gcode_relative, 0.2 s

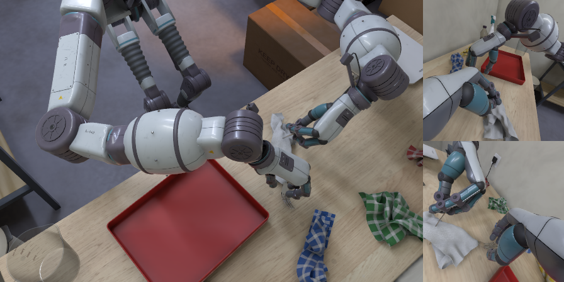R 871 -105 926, 0 0 -100, 79 62 0, 24, tips 21 36 154, 29 80 155, 6 80 155. L 771 21 947, -58 -30 -76, -57 81 12, 0, tips 22 -61 149, 36 -58 152, 6 -60 153. Base. Camera 1069 -467 1790, -41 29 -87, 58 82 0

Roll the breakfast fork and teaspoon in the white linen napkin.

T1 G91 G1 X0.0 Y0.0 Z0.0 A0.0 B0.0 C0.0 S24.1
T2 M100 (index) 0.6 -1.6 1.4
